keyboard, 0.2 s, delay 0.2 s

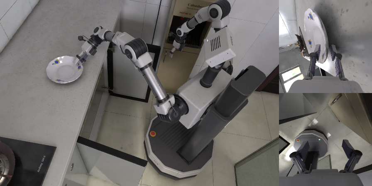R 383 1131 1160, 1 100 0, 75 0 66, 96. L -274 970 863, -59 57 -57, 41 82 40, 31. Camera 1832, 8 82 57, 100 -10 0

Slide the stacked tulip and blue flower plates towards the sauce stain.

L> d5 r6 w4
